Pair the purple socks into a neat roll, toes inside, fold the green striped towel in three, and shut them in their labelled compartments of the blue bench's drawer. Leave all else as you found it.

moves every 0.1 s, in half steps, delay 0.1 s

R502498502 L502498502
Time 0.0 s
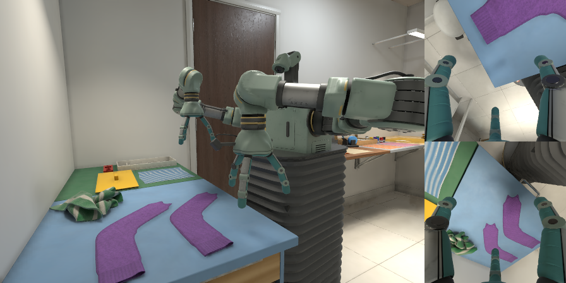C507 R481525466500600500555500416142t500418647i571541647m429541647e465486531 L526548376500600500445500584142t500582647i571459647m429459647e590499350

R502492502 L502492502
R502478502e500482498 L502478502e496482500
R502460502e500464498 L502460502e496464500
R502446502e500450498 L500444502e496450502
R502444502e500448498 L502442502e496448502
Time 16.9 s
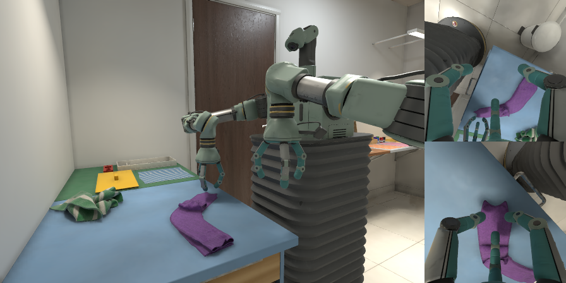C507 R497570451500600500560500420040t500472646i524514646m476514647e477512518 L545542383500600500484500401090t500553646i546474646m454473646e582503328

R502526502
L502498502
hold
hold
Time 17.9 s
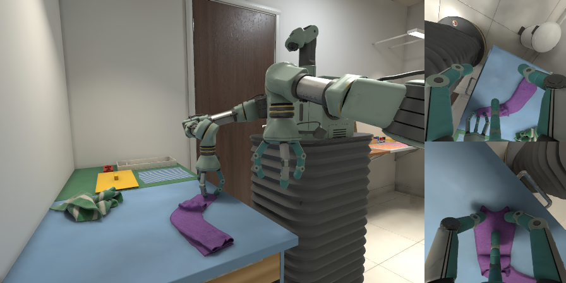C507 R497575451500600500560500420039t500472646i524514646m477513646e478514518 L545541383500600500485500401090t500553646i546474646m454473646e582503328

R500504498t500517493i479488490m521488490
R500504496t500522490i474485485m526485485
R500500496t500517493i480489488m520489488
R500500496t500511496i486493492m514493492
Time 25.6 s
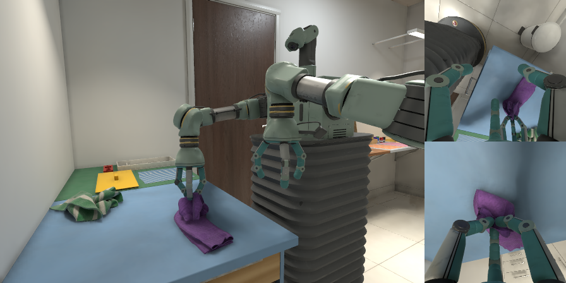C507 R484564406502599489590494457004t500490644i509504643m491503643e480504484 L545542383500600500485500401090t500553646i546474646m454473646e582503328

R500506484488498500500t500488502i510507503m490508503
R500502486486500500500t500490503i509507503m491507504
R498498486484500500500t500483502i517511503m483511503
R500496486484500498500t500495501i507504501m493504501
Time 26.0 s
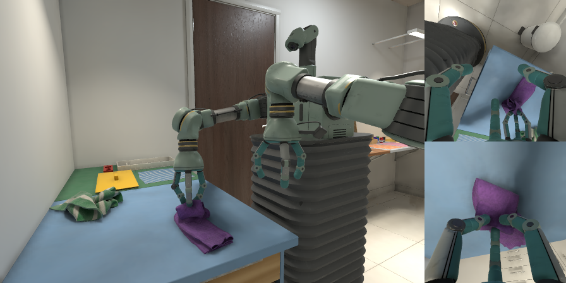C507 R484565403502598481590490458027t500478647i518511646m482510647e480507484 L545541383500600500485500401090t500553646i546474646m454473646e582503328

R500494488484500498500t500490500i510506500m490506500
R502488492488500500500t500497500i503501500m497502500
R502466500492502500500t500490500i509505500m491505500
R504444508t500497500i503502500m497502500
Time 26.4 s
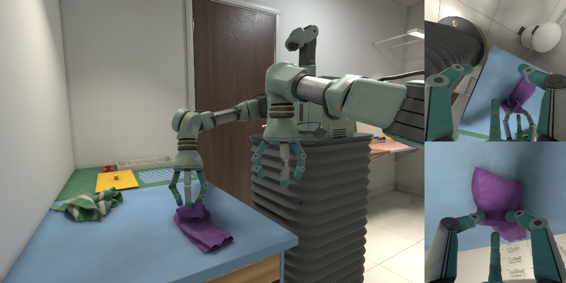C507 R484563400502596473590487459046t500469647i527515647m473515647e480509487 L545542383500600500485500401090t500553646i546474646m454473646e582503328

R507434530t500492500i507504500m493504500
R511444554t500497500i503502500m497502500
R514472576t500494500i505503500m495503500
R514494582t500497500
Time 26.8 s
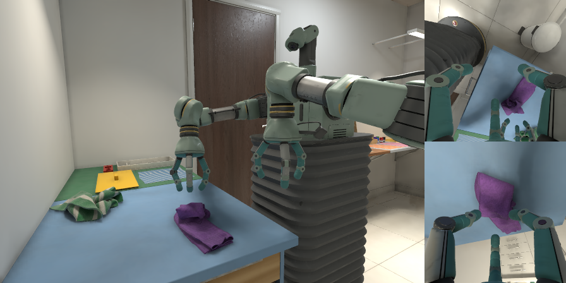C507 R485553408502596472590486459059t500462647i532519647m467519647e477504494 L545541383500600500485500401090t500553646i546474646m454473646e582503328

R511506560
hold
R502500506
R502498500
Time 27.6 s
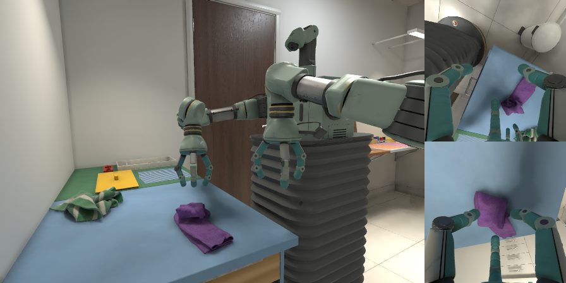C507 R486555416502596472589486457058t500463647i532519647m468519647e476506502 L545541383500600500485500401090t500553646i546474646m454473646e582503328

R500538512492532502500t500505500i496497500m505497500
R500542514492534502500t500505500i496497500m505497500
R500552510492534502500t500501500i498499500m501499500
R498560508494530500500t500506499i492496498m508496498e510546514
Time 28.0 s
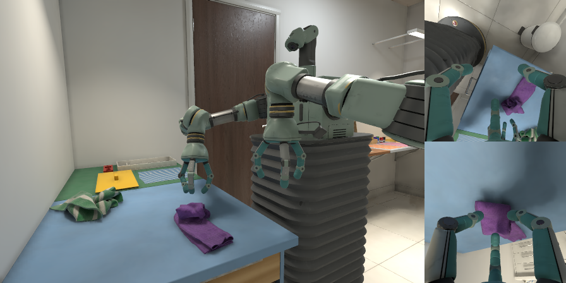C507 R486563418494595468578484440048t500469647i528516647m472516647e478514506 L545541383500600500485500401090t500553646i546474646m454473646e582503328

R498562502496520500500t500501500i498499500m502499500
R498556498t500506498i494497498m507496498
R500534492496502502500t500502501i499500501m501499501
R500516490494500502500t500503499i497498499m503498499
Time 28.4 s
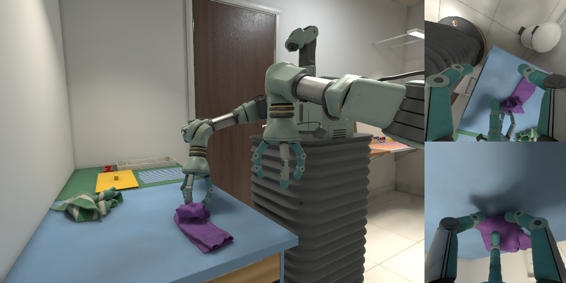C507 R485574417491594467572483433037t500473646i523513645m478513646e480521506 L545541383500600500485500401090t500553646i546474646m454473646e582504328

R498502490494500502500t500509497i489494496m511494496
R498500490t500506501i496497501m505497501
R498498490t500509502i493496502m506496502
R500498490t500502500i496498499m504498499
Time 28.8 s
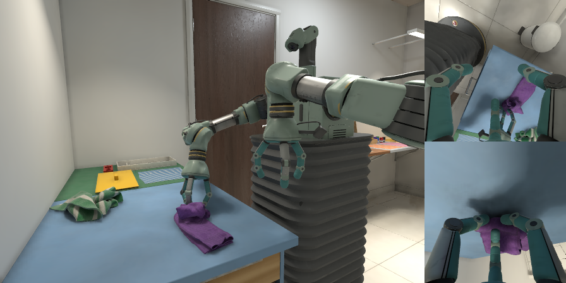C507 R484574415491593464573482434024t500480646i518510646m484510646e480522506 L545541383500600500485500401090t500553646i546474646m454473646e582504328

R500500490t500514493i482490490m518489490
R498500490t500522487i473484481m528484481
R498494494t500520490i477487485m523487484
R500482494500498500500t500515493i480491488m520489487
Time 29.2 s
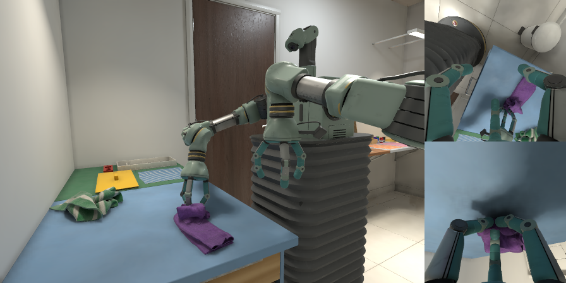C507 R484574413491593464573482434004t500489642i509502641m491505643e480522504 L545541383500600500485500401090t500553646i546474646m454473646e582504328

R504458486506484500500m520489486
R505438472512470498500t500514492m521489486
R509436458516452500500i480491487m522488485
R515450450516440500500
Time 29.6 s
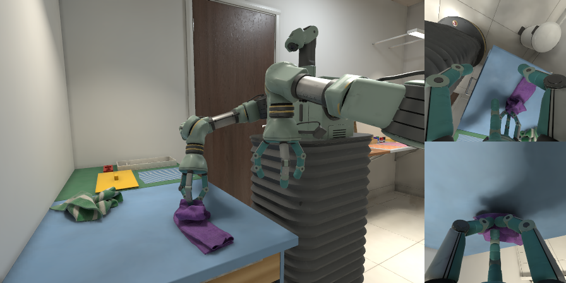C507 R485566408497595469583485446004t500490643i509503642m491504643e478513496 L545541383500600500485500401090t500553646i546474646m454473646e582504328

R519468444516430502500t500515491
R521478438516424502500i480491486
R523492436516420506500
R523500436516420508500
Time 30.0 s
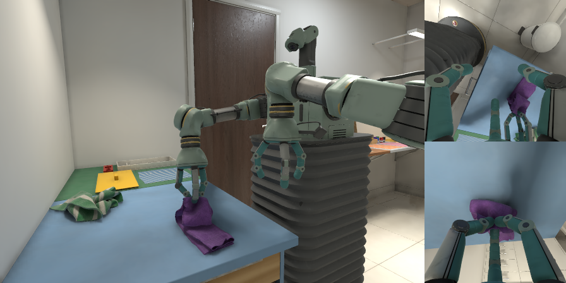C507 R489562397508598481599490489004t500489643i509502643m491504644e481503479 L545541383500600500485500401090t500553646i546474646m454473646e582504328

R523512441514426510500
R519516450512436510500
R515516464504458504500t500510495i486494492m516492490
R512508478496480498500t500499500i499502500m503501499
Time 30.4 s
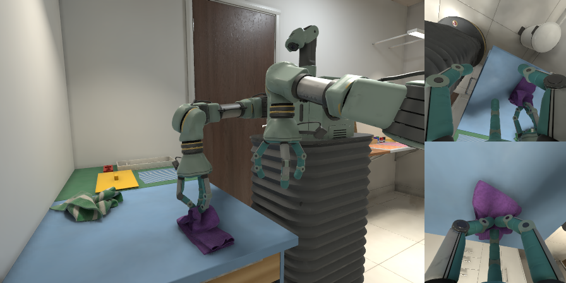C507 R492565387509599493596494529004t500489644i508502643m490504644e489499462 L545542383500600500485500401090t500553646i546474646m454473646e582504328

R508504486492496492500t500489503i510508504m491507503
R508500488490500490500t500490503i510508504
R508500488488500488500t500481502i518512503m483511502
R510498488488500490500t500495501i506504501m494504501
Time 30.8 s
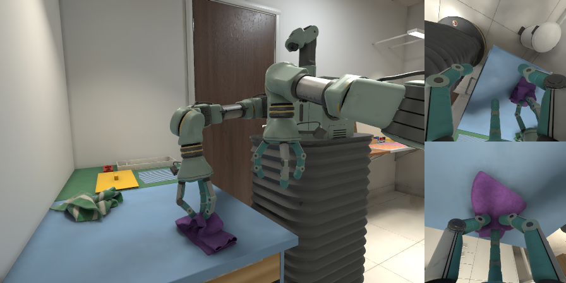C507 R494566384515598487594490532027t500477647i519510647m481511646e489502462 L545541383500600500485500401090t500553646i546474646m454473646e581504328

R506494492490500490500t500491500i509505500m491505500
R508488496492500492500t500498500i503502500m497502500
R504466500494500494500t500490500i509505500m491505500
R502442508t500497500i503502500m497502500
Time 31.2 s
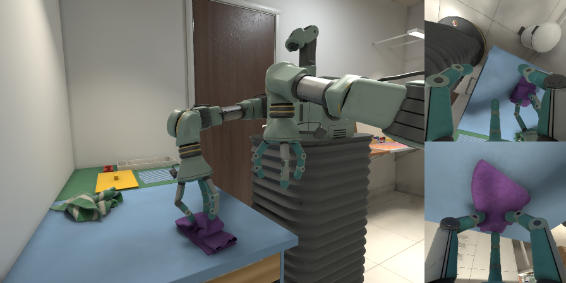C507 R495564382520596482594487532045t500469647i527515647m473515647e488503463 L545542383500600500485500401090t500553646i546474646m454473646e582504328

R495434530t500492500i507504500m493504500
R489444556t500497500i503502500m497501500
R482472576t500494500i505503500m495503500
R480494580
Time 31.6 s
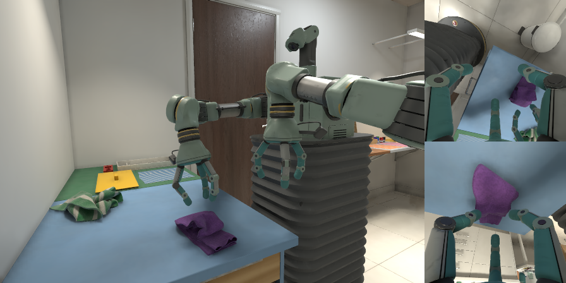C507 R493554390520596481594487532058t500463647i532518647m468518647e483497472 L545541383500600500485500401090t500553646i546474646m454473646e581504328

R485506558
R495504528
hold
hold
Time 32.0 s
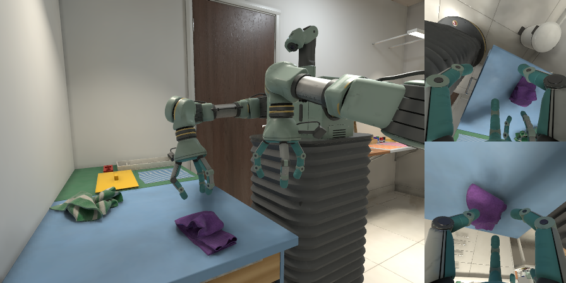C507 R491555397520596481594487532064t500460647i534520647m466520647e481498479 L545541383500600500485500401090t500553646i546474646m454473646e582504328

hold
hold
R500496504
R500496506
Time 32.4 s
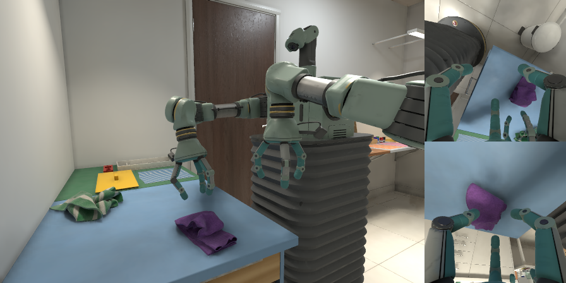C507 R491555397520596481594486532064t500460647i534520647m466520647e481498478 L545542383500600500485500401090t500553646i546474646m454473646e582504328

R500496506
hold
R500496504
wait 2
R496508504498516498500t500506500i495497500m505497500
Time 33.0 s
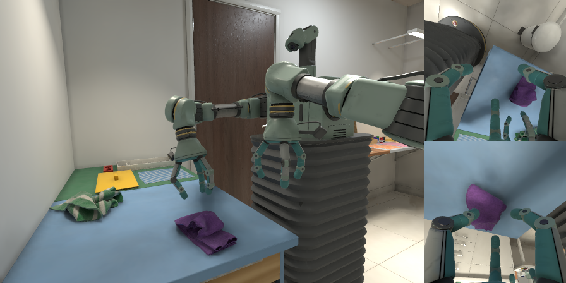C507 R491555397520596481594486532064t500460647i534520647m466520647e480498479 L545541383500600500485500401090t500553646i546474646m454473646e582504328

R490518506496530496500
R488526510494540496500t500506500
R488524510492542496500t500502500i499499500
R488524508492542496500t500507498i492496498m508495498
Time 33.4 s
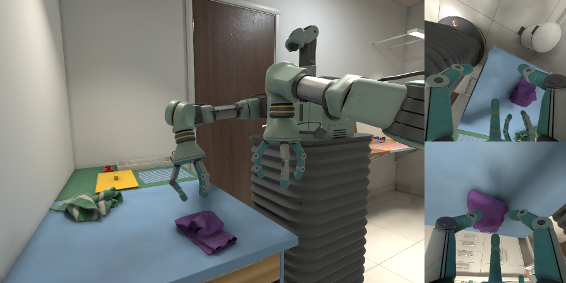C507 R489558398518595475598485515053t500466647i530517647m470517647e479504484 L545542383500600500485500401090t500553646i546474646m454473646e582504328

R488526508492542496500t500502500i497499500m502498500
R488534506494542496500t500506498i493496498m506496498
R490542504494538496500t500499501i501501501m499501501
R494554500496526498500
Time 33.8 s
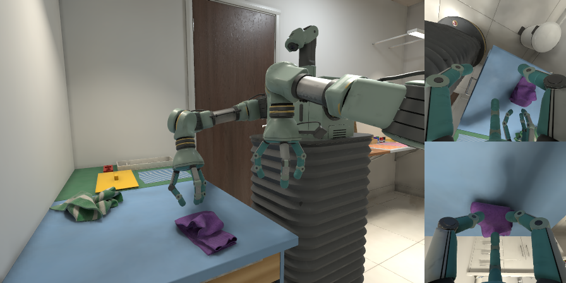C507 R487563399513594468598483491044t500470646i525515646m474514646e479509488 L545541383500600500485500401090t500553646i546474646m454473646e582504328

R500558496t500502501i499499501m502500501
R504542492498504500500t500503499i496497499m504498499
R504520490t500510497i488493496m512493496
R504504490t500505500i496498500m504497500
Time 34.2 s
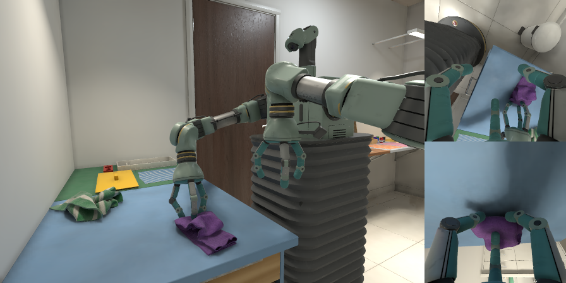C507 R486574397510593464596481480038t500472646i523513646m477514646e481518489 L545542383500600500485500401090t500553646i546474646m454473646e582504328

R504500492t500507501i498499501m505497501
R506500492t500501502i500500502m500499502
R504500492t500506501i494497501m505497501
R504500490t500505500i492495500m503498500
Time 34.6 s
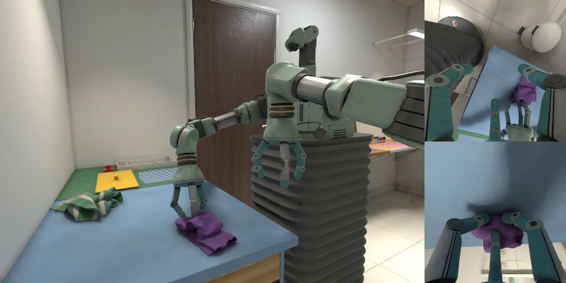C507 R486574395510593464596481480026t500479647i519511646m482510646e482518487 L545541383500600500485500401090t500553646i546474646m454473646e582504328

R504500494t500506500i496498500m504498500
R500496512t500505499i495497499m504497500
R493492532i497498500
R487492546t500505498i494497498m505497498
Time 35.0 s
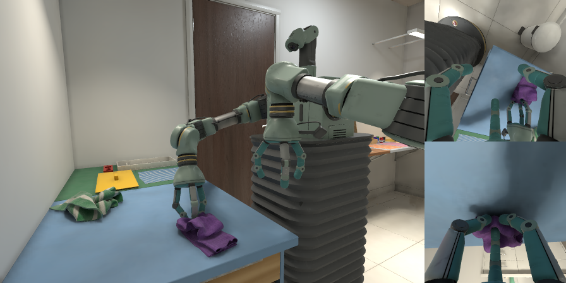C507 R486574395510593464596482480016t500485647i513508647m485509647e481518488 L545542383500600500485500401090t500553646i546474646m454473646e582504328

R489492548t500512494i485491491m515491491
R493494532t500518491i478488485m521488486
R500490510500498500500t500513493i484491489m517491489
R508466490504494502500t500510495i487493492m514493492
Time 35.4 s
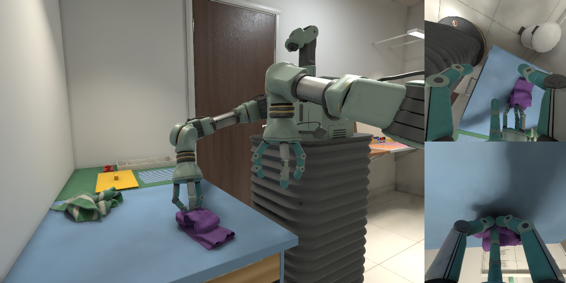C507 R484573402510593464596482480005t500491645i508504644m489505645e480517494 L545541383500600500485500401090t500553646i546474646m454473646e582504328

R514440478510488504500t500508496i489494493m512494493
R519434470512480506500t500507497i490495494m511494494
R523448465514476506500t500506497i491496495m510495495
R529464459514472506500i492496496m509496496
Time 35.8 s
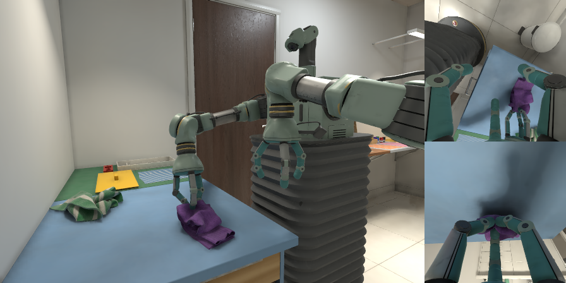C507 R487564398511595470598485488005t500490645i509504644m489505645e480507484 L545541383500600500485500401090t500553646i546474646m454473646e582504328

R531472455514470506500t500505498i493497497m508496496
R533482451512466506500t500504498i494497497m507497496
R533490451510466508500i494498497m506497497
R535500451510466508500t500503499i495498498m505498498
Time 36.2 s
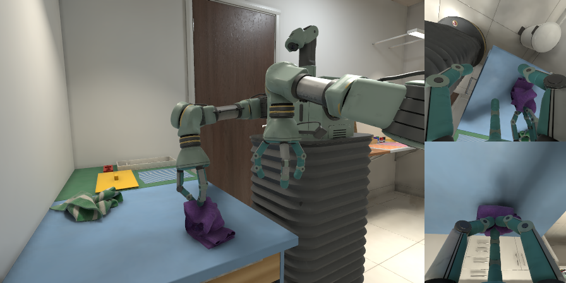C507 R492560389512597481599489507006t500490645i509504645m489506645e485500469 L545542383500600500485500401090t500553646i546474646m454473646e582504328

R533506453510466510500t500502499i496499498m504498498
R531512455510468510500i497499499m504499499
R529514461508474510500t500501499
R523514471504484504500t500499500i499500500m502500499
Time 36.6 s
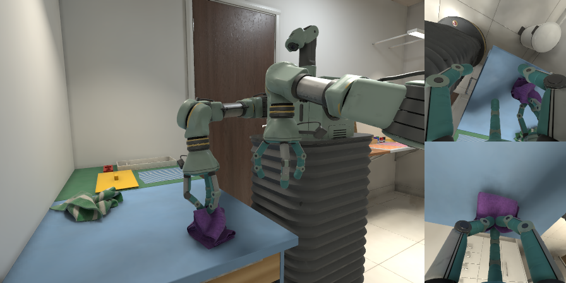C507 R498562380510599491596493527006t500490645i509504645m488506646e493497455 L545542383500600500485500401090t500553646i546474646m454473646e581504328

R516508482496492498500t500496501i503503501m499501500
R510504490492498492500t500488501i510507501m492505500
R510502492490500490500t500494501i506504501m497502501
R512500490490500488500t500489500i511507500m491506500
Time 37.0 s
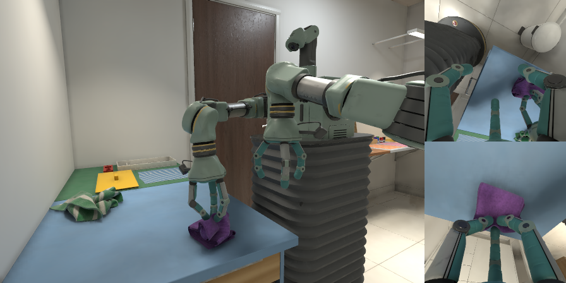C507 R501564376512599490594492532018t500483646i514508646m485509646e495500453 L545541383500600500485500401090t500553646i546474646m454473646e581504328

R512498490488500488500t500496500i504502500m497502500
R510494492490500490500t500489500i510506500m490506500
R508486496492500492500t500497500i504502500m496502500
R504464500494500494500t500490500i510506500m490505500
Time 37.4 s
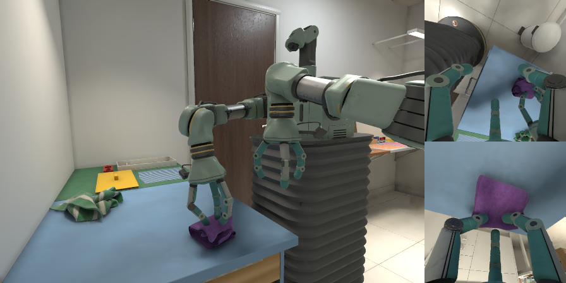C507 R503564373519597483594488533036t500474647i522513646m478513646e494502454 L545541383500600500485500401090t500553646i546474646m454473646e581504328

R500442510t500497500i504502500m497502500
R487434528t500489500i509505500m491505500
R475446549t500496500i503502500m497502500
R461472567t500493500i506504500m493504500e463496555
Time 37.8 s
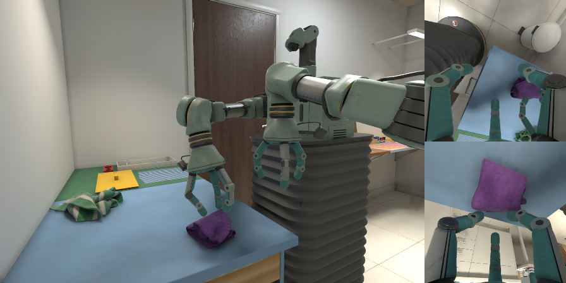C507 R502554376520596481593487533053t500465647i530517646m470517647e490496459 L545541383500600500485500401090t500553646i546474646m454473646e581504328

R460496571t500496500e463506563
R471506553m497502500e477514541
R489504526e490506518
Ri501500500
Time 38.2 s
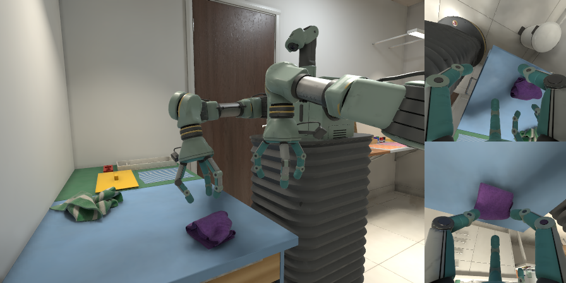C507 R495553387521596481593486533063t500460647i534520646m466520647e485498468 L545542384500600500485500401090t500553646i546474646m454473646e581504328

hold
hold
hold
hold
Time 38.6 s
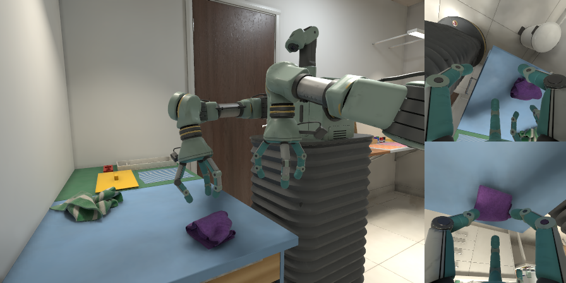C507 R496553386521596481593486533063t500460647i534520646m466520647e485497468 L545541383500600500485500401090t500553646i546474646m454473646e581504328

hold
hold
R502498502
hold
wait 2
